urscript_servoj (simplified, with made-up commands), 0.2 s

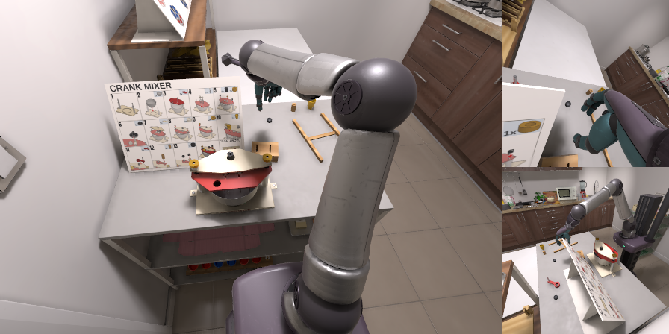R joints 13 33 33 76 -53 58 68, 669 23 168, -1 0 -100, 83 -56 -1, 46, tips 15 16 124, 23 77 125, 6 77 125, -10 40 66, -22 39 60. Torso joints 615. Base. Camera 18 145 634, 62 -7 -78, -11 -99 0
servoj([0.2248, 0.5822, 0.5747, 1.3247, -0.9219, 1.0097, 1.1929])
rq_move(133)
set_thumb([0.015, 0.016, 0.124])
set_index([0.023, 0.077, 0.125])
set_middle([0.006, 0.077, 0.125])
set_ring([-0.010, 0.040, 0.066])
set_little([-0.022, 0.039, 0.060])
set_torso([0.615])
set_base([0.000, 0.000, 0.0000])

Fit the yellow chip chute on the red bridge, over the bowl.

servoj([0.3109, 0.7491, 0.6200, 1.1204, -0.9000, 0.9199, 0.8870])
set_index([0.023, 0.078, 0.125])
set_middle([0.007, 0.077, 0.125])
set_little([-0.021, 0.039, 0.060])
set_base([0.000, 0.000, -0.0004])
